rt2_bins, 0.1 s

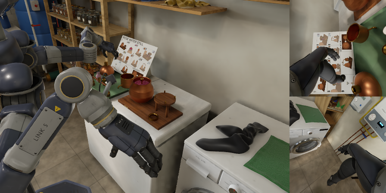R 312 -528 316, 5 1 -100, 71 -70 3, 96, tips 15 -12 123, 21 106 124, 4 106 125, -13 107 122, -28 104 102. L 601 510 185, 33 40 -85, -77 64 0, 58, tips 15 -10 125, 23 -84 125, 7 -83 125, -10 -40 66, -21 -39 60. Base. Camera 169 -837 712, 40 75 -53, 89 -46 2

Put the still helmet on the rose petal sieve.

0 128 128 128 128 128 128 0 128 128 128 128 128 128 128 128 128 128 128 128 128 128 128 125 145 123 129 128 130 101 128 128 128 128 128 128 128 128 128 128 128 128 128 128 128 128 128 128
